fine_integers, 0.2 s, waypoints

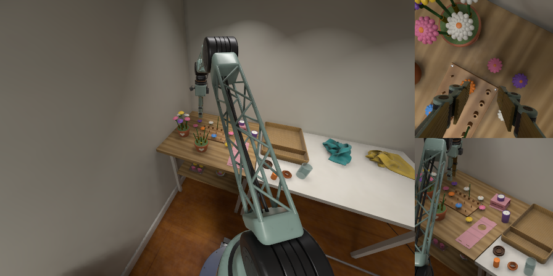R 985 -261 154, -7 7 -100, 87 -48 -9, 56. Base. Head -28 40. Camera 55 170 740, 68 -36 -64, -47 -88 0
98532,-26096,15401,-26202,-15502,304,5597,0,0,0,-4883,6968

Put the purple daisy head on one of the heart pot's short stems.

103241,-27465,12901,-26729,-15817,47,5598,9,-5,2,-4876,6974
